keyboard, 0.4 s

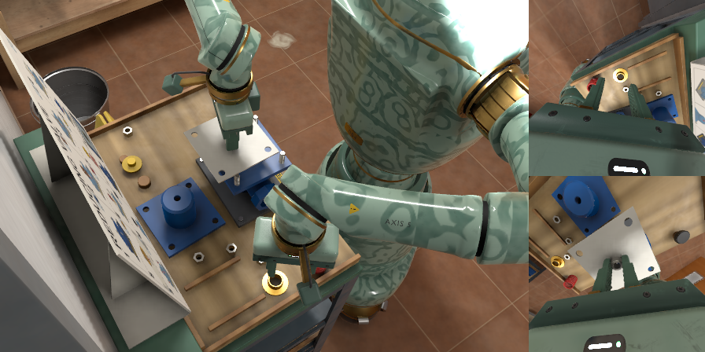R -26 736 542, 0 100 0, -27 0 96, 19. L 71 754 310, 1 100 0, -100 1 9, 42. Base. Camera 898, 4 84 53, 100 -4 0

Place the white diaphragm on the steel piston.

R> d15 f5 w4 e1 x19
